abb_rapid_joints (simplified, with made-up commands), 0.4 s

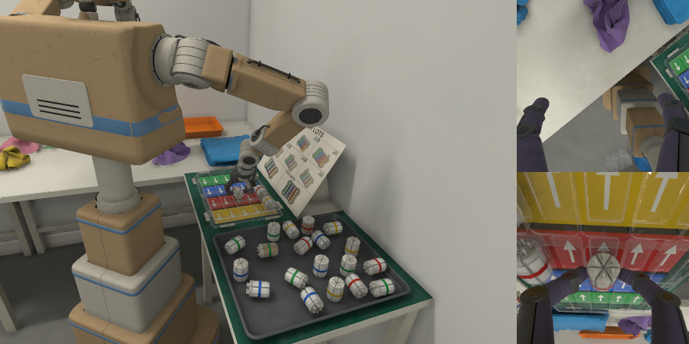R joints 61 65 -122 118 -4 -30 -19, 291 -284 41, 37 30 -88, -64 77 0, 33, tips 0 -25 146, 0 25 146. L joints 125 24 -111 91 -84 31 -117, 413 229 373, 0 0 -100, 0 -100 0, 126, tips 0 75 146, 0 -74 147. Torso joints 612. Base. Camera -632 -662 634, 85 28 -45, 34 -94 5
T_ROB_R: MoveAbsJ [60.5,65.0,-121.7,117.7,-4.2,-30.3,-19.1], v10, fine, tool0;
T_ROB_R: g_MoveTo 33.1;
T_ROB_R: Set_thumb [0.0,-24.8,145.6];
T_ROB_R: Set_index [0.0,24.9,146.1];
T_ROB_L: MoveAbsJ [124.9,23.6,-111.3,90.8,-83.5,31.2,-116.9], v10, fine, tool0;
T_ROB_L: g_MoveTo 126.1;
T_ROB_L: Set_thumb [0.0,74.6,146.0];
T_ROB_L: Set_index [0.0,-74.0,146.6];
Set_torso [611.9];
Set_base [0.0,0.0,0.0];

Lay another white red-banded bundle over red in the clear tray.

T_ROB_R: MoveAbsJ [60.2,65.1,-121.8,117.5,-3.8,-30.1,-19.5], v10, fine, tool0;
T_ROB_R: g_MoveTo 19.0;
T_ROB_R: Set_thumb [0.0,-21.3,145.1];
T_ROB_R: Set_index [0.0,19.9,145.0];
Set_base [0.0,0.1,0.0];
